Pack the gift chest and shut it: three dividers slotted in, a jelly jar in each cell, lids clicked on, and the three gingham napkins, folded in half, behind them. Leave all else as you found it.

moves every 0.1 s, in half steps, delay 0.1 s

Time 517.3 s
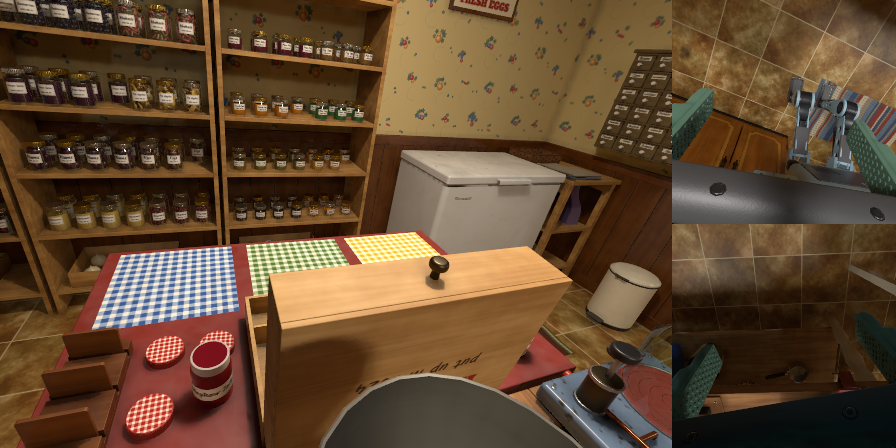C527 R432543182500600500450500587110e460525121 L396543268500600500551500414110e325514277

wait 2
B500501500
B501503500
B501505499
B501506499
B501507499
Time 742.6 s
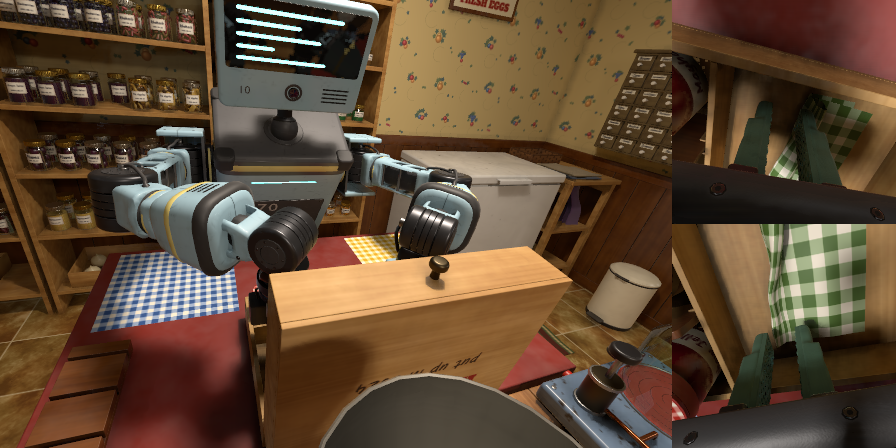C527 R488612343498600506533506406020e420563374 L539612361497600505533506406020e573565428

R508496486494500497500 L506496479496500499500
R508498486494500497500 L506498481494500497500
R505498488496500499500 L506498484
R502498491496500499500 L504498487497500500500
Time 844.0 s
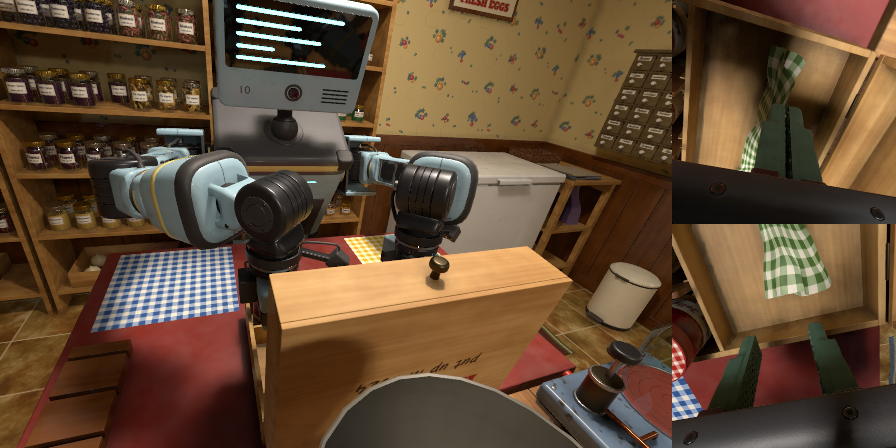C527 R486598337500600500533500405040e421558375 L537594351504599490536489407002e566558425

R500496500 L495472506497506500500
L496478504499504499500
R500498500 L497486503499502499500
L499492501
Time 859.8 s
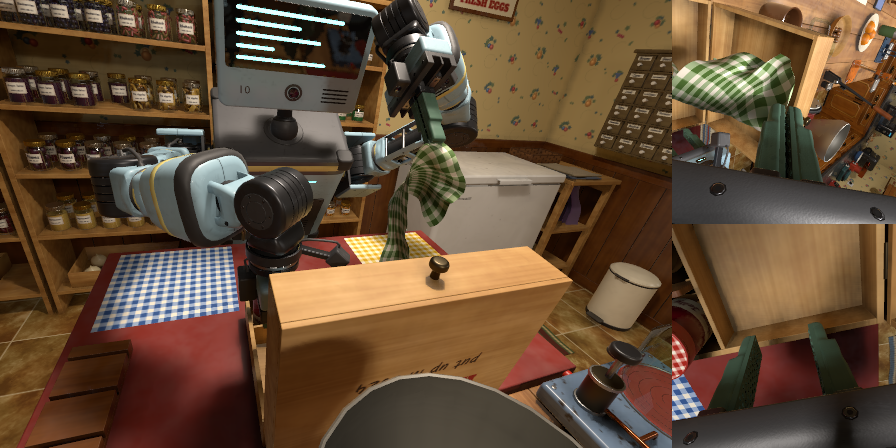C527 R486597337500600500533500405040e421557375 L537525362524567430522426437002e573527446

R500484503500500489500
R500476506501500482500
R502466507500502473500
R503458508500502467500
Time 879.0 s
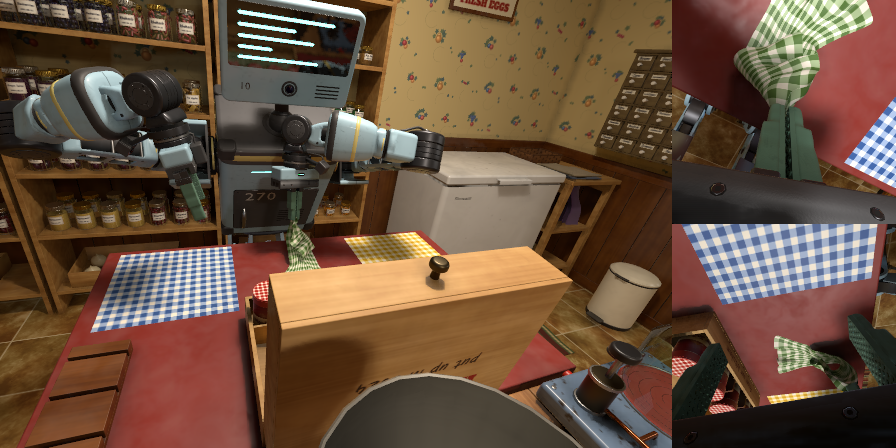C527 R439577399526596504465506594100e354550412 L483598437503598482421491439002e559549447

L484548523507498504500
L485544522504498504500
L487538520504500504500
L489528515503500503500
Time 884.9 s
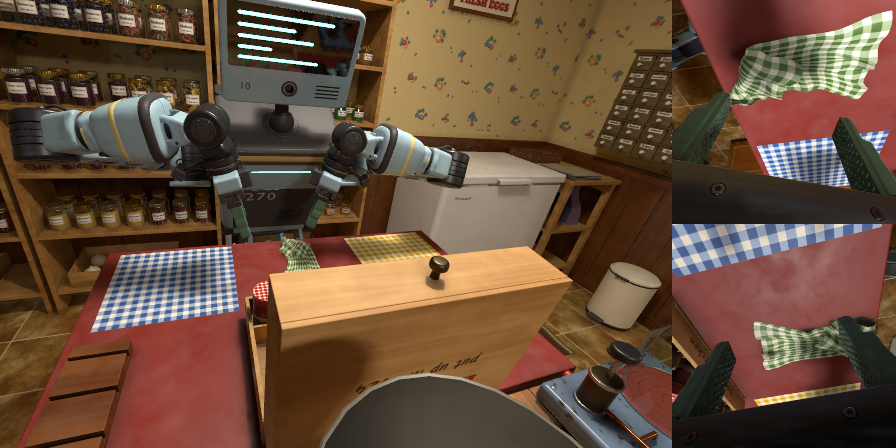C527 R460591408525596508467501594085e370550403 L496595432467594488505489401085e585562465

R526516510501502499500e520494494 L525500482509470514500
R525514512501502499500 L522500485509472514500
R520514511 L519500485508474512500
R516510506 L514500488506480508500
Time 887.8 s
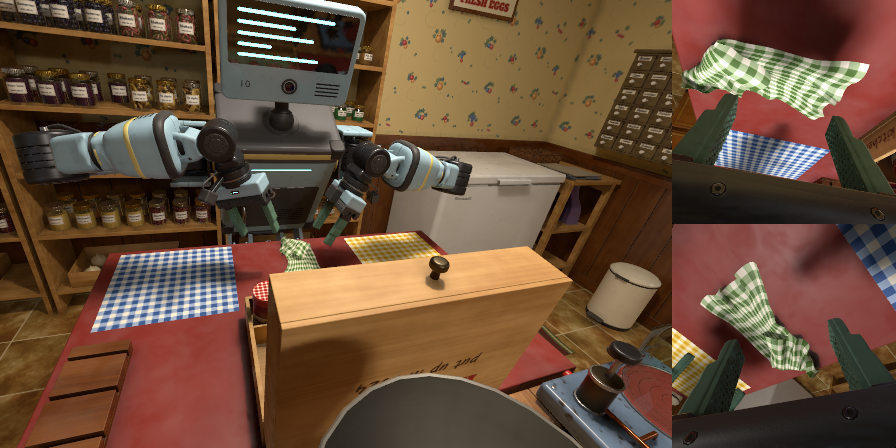C527 R467595411534593511407532516070e373558399 L501601425456588483536500407073e591569473

R501500501490466493500e496502502 L500508497
R501500501487466493500 L497508497500500503500
R503500500486468495500 L497506497
R507500501486468495500 L500504497499498501500
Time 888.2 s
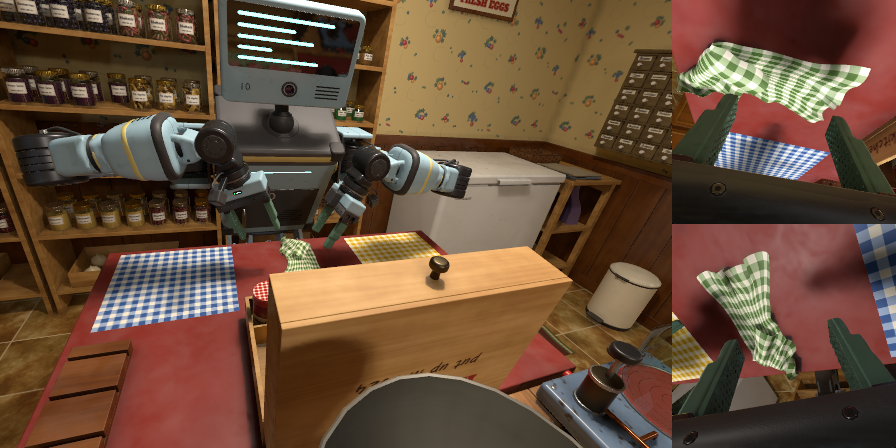C527 R467595411536593511408537488070e373559399 L501602424455588483536500407073e591571472

R509504502484468494500 L500508497
R509504502481468494500 L500508497
R509504502480468495500 L499508499
R510504504483470495500 L500508497499498501500e500496503
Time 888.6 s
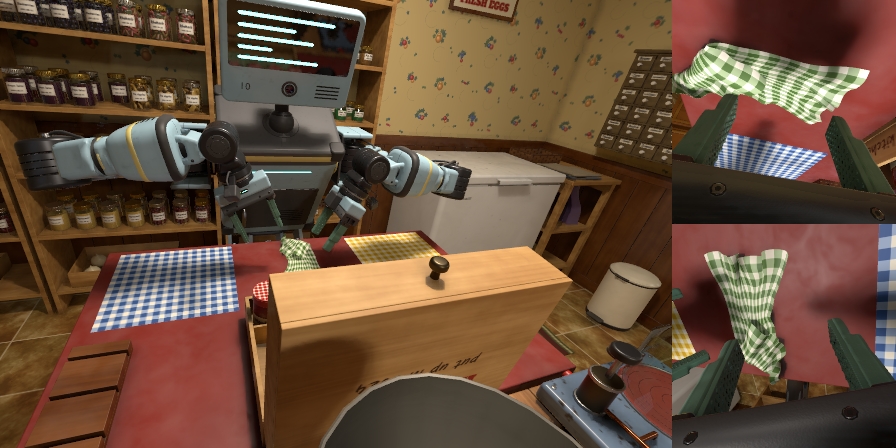C527 R469596412537592508417537458070e374561398 L501604424455587482537500407073e591572472

R510504504483470495500 L500508497
R510504504481468494500 L500506497
R509504502481468494500 L499508499500500503500
R509504502481470494500 L498506496
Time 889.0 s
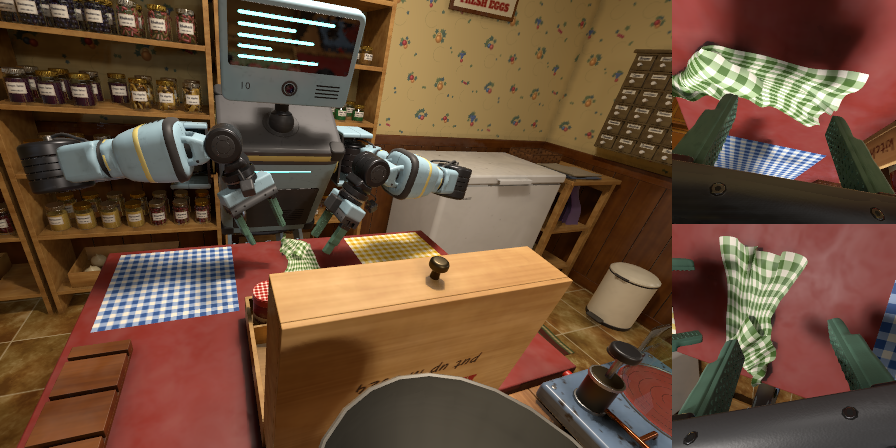C527 R471596412540592505430533437070e375562398 L501606423454587481537500407073e592572473

R510504504483470495500 L500506497
R511502502483468495500 L499506499500498500500
R511502502481468494500e503500500 L499506499
R510504504481470494500 L498508496499500501500
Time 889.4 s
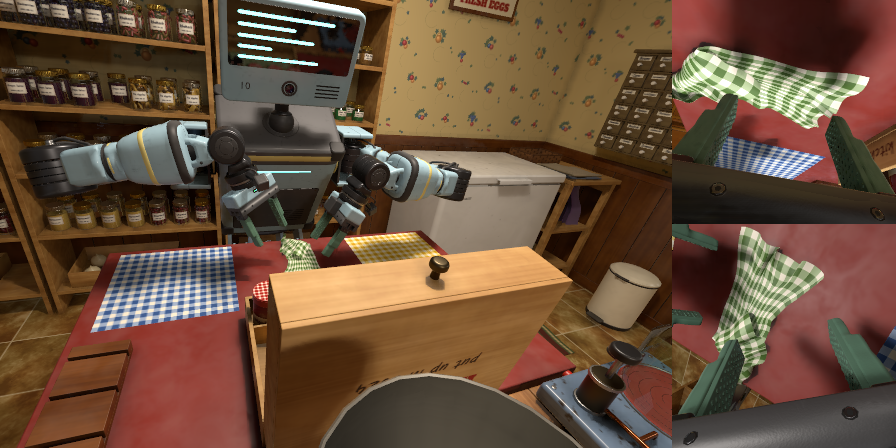C527 R473597413543590502449526418070e376563397 L501607423453586481538500408073e592573473

R510502504481470494500 L498508496
R510502504483468495500 L500508497500498503500
R510504504483468495500 L500506497
R510504504481470494500 L500506497
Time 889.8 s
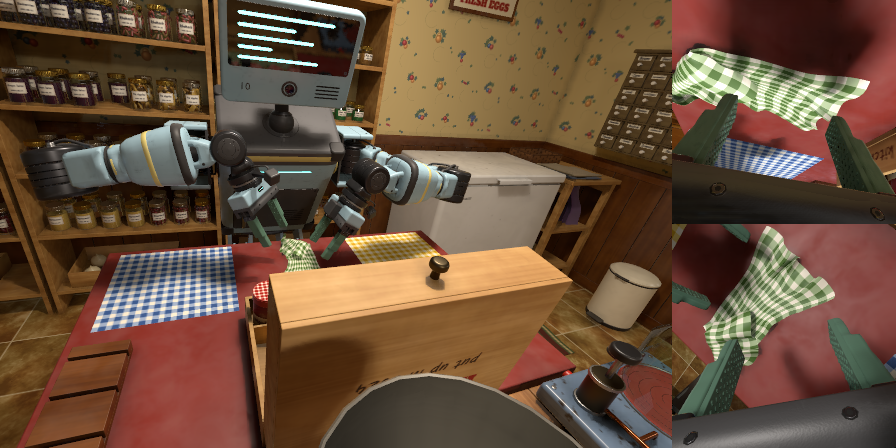C527 R476598414546589500471515405070e377564397 L500609422452586480539500408073e592574473

R510504504481470494500 L500506497
R513512504483472495500 L500508497499498501500
R516524504486478495500 L500508497
R521542503491486495500 L499506499
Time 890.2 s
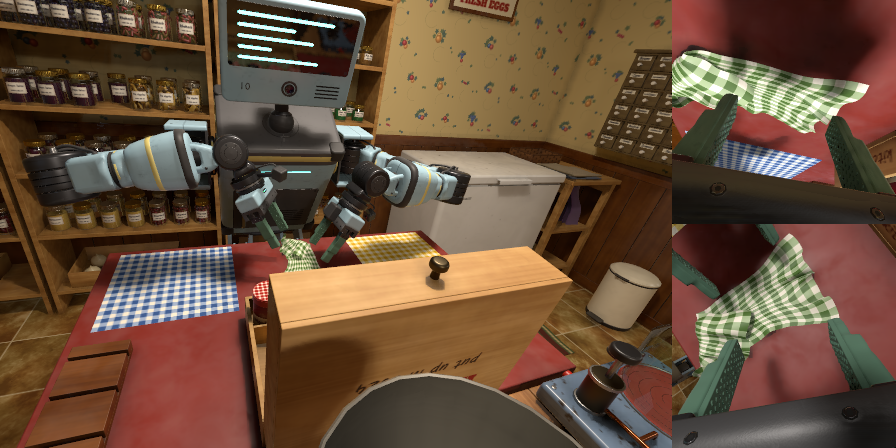C527 R478600415550587499493502400070e378566397 L500610421452585479540500408073e592575473

R524554503497494494500e513528495 L499506499
R521548501
R516534501500500497500 L500502497
R507518501
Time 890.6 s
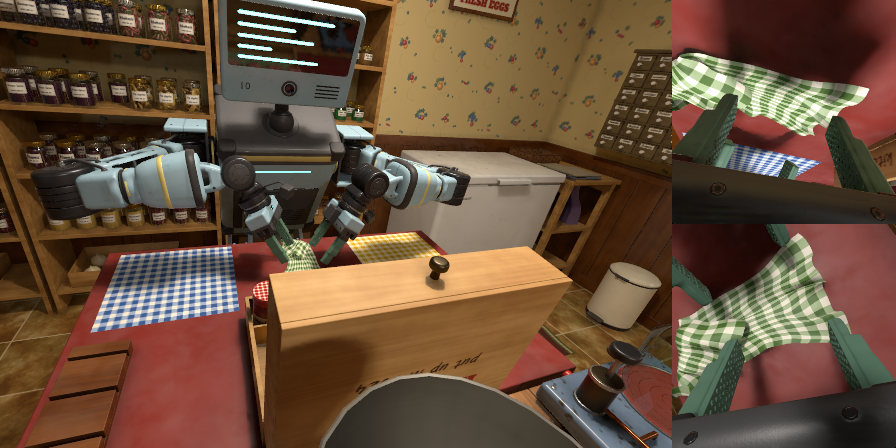C527 R483611415553585499498500400070e381573395 L500611421452585479540500408073e592576473

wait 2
R500500500
L500502500
R500504500 L500504500
R500510500 L499508501499500501500
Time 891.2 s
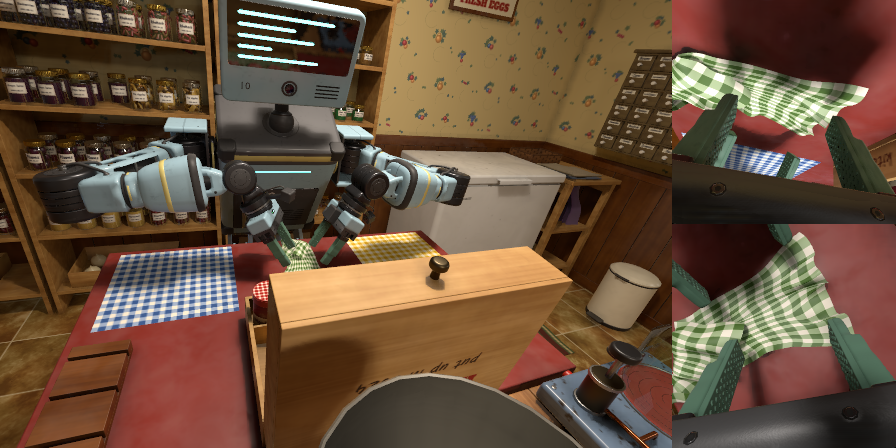C527 R484611415553585499498500400070e381574395 L500612421452585479540500408073e592576473

R500514500 L499512501
R500516500 L500516500
R500518500 L500520500
R500518500 L500520500
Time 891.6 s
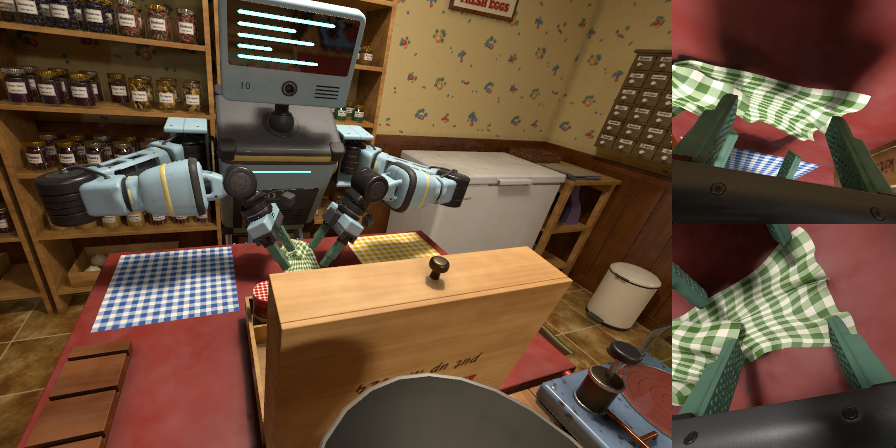C527 R484614415553585499498500400070e381575395 L500614421451585479540500408073e592578474

R500516500 L500514500
R500510500 L500508500
R500506500 L500504500
R500502500
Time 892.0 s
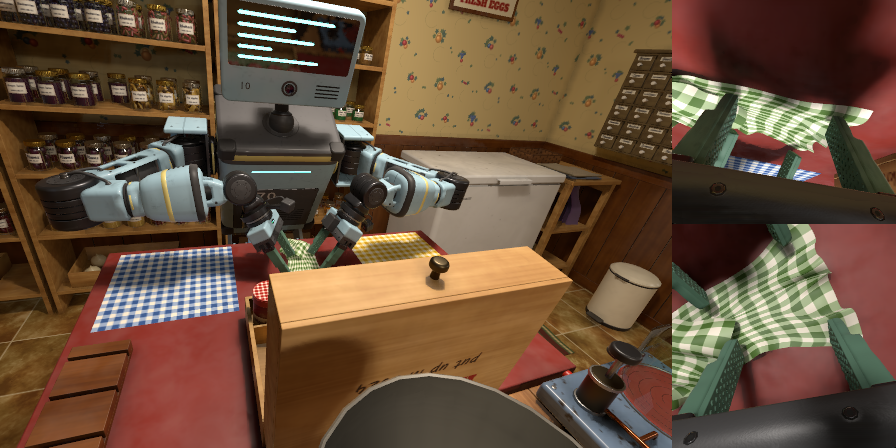C527 R484618415553585499498500400070e381578395 L500617421451585479540500408073e592579474

hold
hold
R500502500 L500504500
R500508500 L500508500
R500512500 L500510500
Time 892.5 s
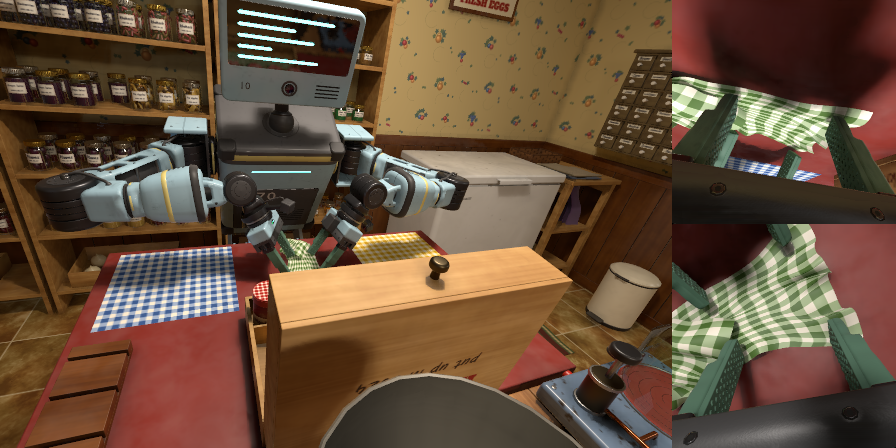C527 R484618415553585499498500400070e381578395 L500618421451585479540500408073e592580474

R500510500 L500510500
R500510500 L500510500
R500514500501500501500 L500514500
R500516500
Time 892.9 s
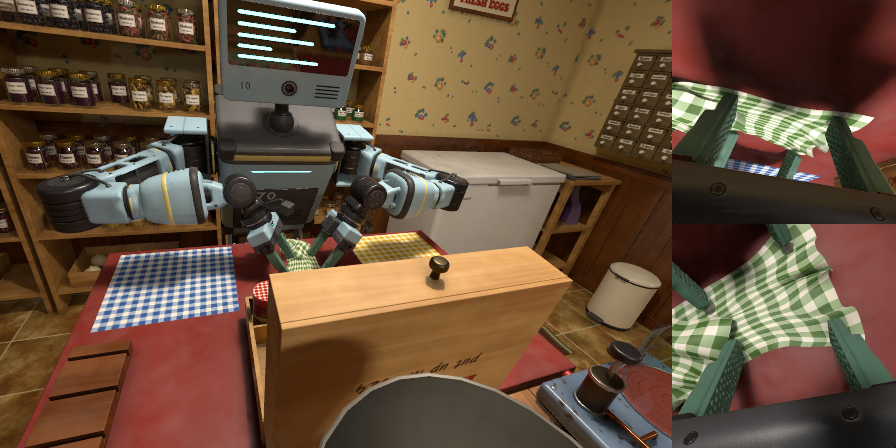C527 R484619415554584499498500400070e380579396 L500619421451584478540499408073e592580474

L500516500
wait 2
R500518500 L500518500
R500520497 L501520499
R498520496500496503500 L504520498
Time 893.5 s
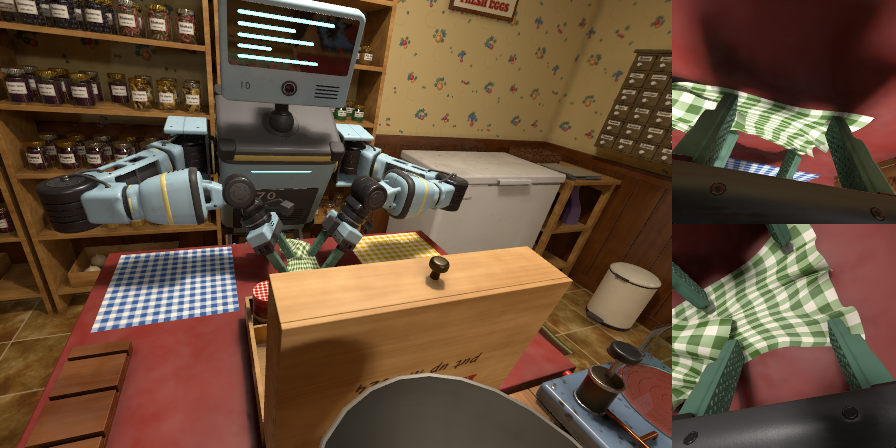C527 R484619415554584499498500400070e380579396 L500619421450584478540499408073e592581475

R497522492500494503500 L507522495501502499500
R494522489502494504500 L510522495
R492522485502492504500 L514522494503502497500
R491522481500492506500 L518522492504504496500
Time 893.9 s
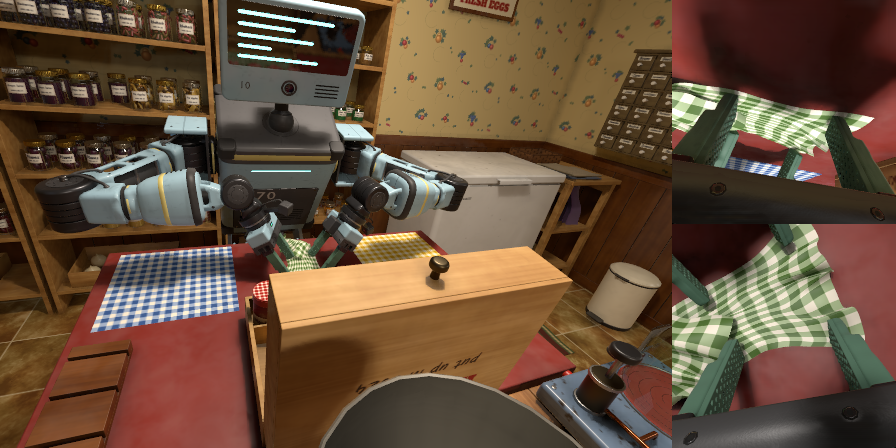C527 R483619415555583501501500400069e379579396 L500619421449583478539500408073e593581475

R491522478500494506500 L521522489
R491524478500494506500 L522524488503502494500
R491524475500494506500 L525524488
R491524475499494507500 L525524488503500494500
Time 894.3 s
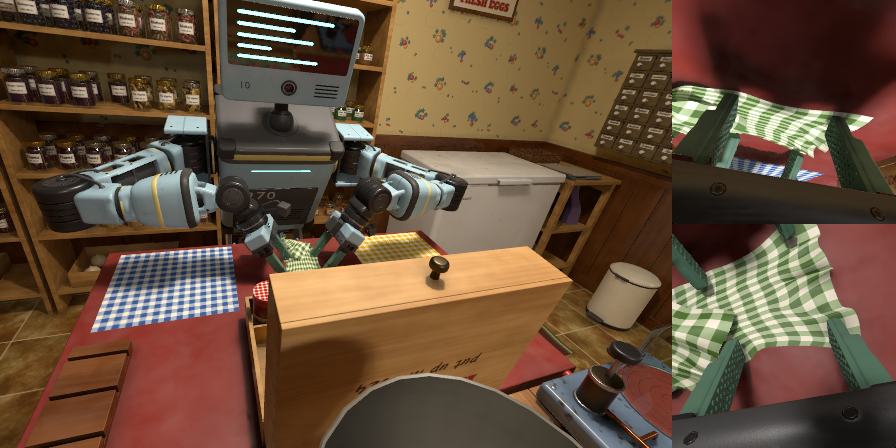C527 R482619414556583505509500400068e377580397 L501619421448583480535500406073e593582476

R491524475499494507500 L524524486504502493500
R491524475499494507500 L525524485
R490524472500494506500 L525524485503500494500
R491524475499496507500 L522524488
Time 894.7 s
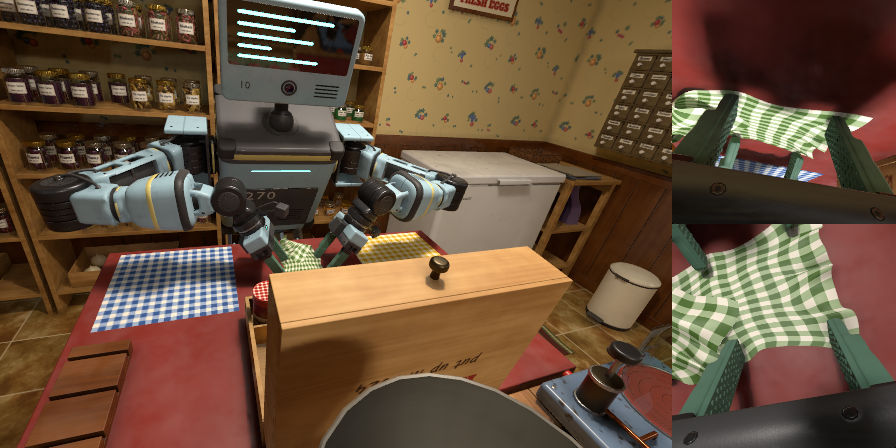C527 R481619412555583508514500401069e376580397 L503619420447583481533500406072e593582477

R493524478499498507500 L519524488
L518524489504498493500
R495524482
hold
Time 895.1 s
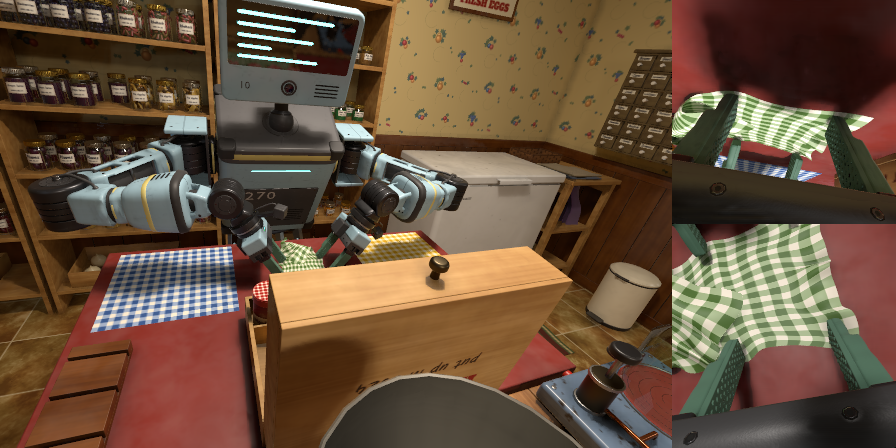C527 R481619411555583510518500402069e375580397 L504619419447583482532500405072e594582477

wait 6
R495524482 L517524491503498494500
R492524479499500507500 L519524491
R491524478 L521524489
R491524478499500507500 L522524491504500493500
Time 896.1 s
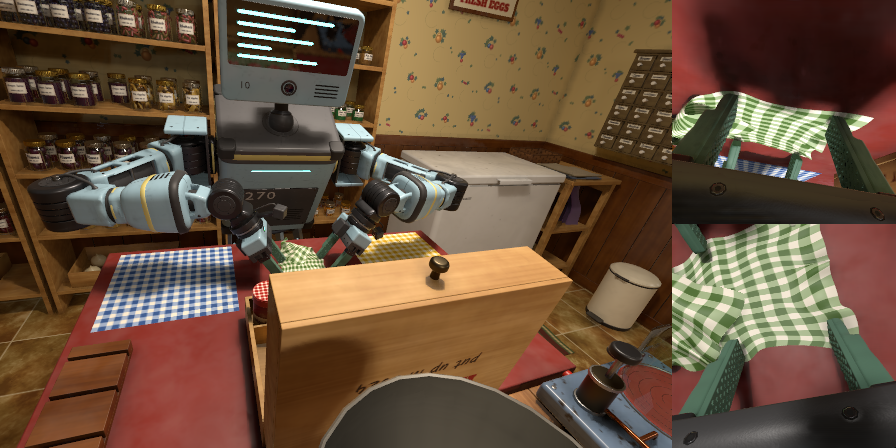C527 R480619411555583510519500402069e375580398 L505619419447583482532500405073e594582478

R491526478 L524524489
R489524476499500507500 L522526491503500494500
R488524478499500507500 L522524491
R488524478499500507500 L522526491
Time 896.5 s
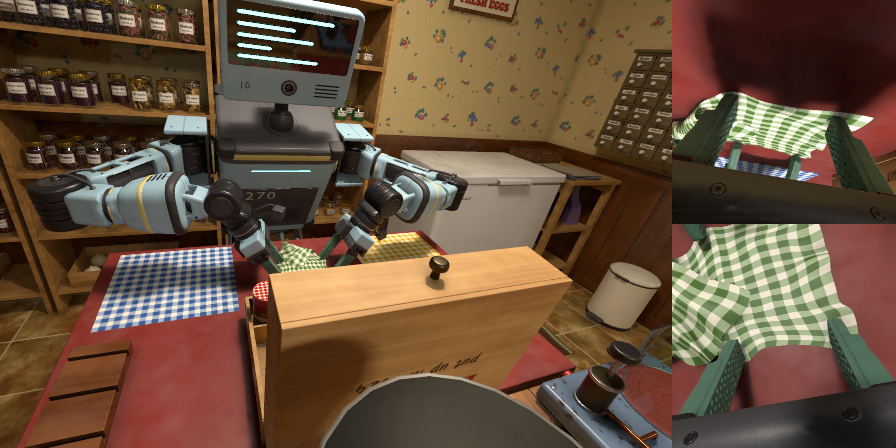C527 R479619409554583511520500402069e374580398 L506619419446582482531500405073e594582478

R488524478499500507500 L522526491502500491500
R488524478499498507500 L524524492
R488526478 L525524491
R488526478499500507500 L525524491
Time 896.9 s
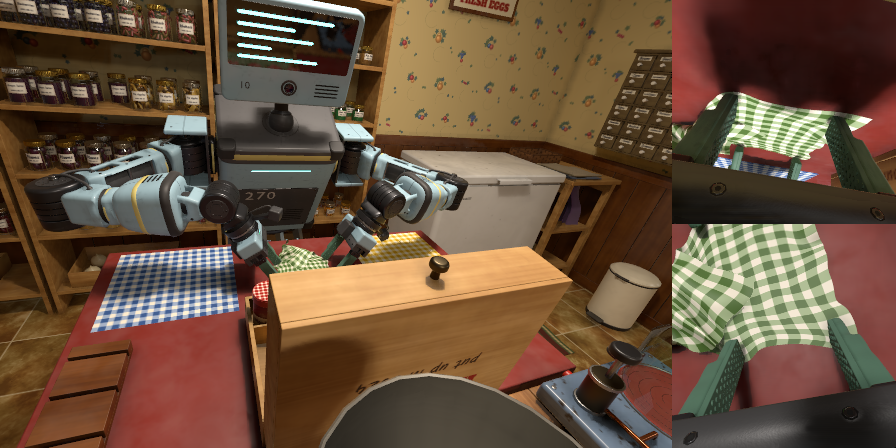C527 R478619408554583513523500403069e373581398 L508619418446583483530500405073e595582479

R488524478499500507500 L524524492503500494500
R488524478499500507500 L522526491
R486526479499500507500 L524526492502502491500
R486526479499500507500 L524524492
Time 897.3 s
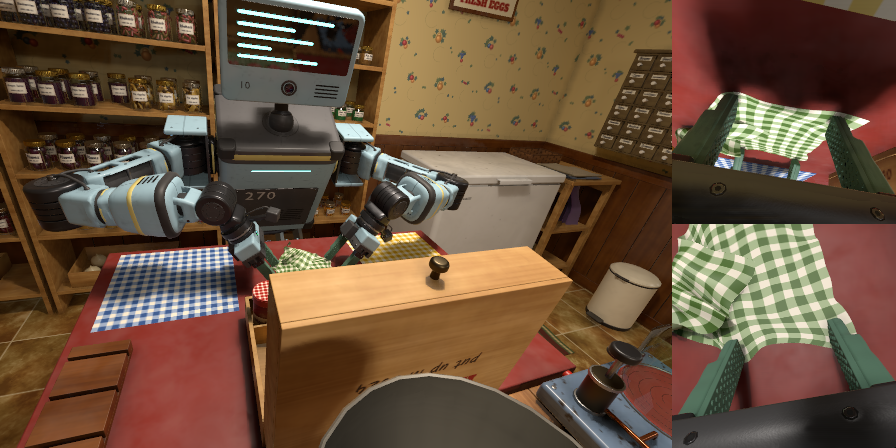C527 R477619406554583514525500403069e371581399 L510619418446582483529500404073e595582480

R486524479498500509500 L522524491
R488526481498500509500 L521524492
hold
R491526483
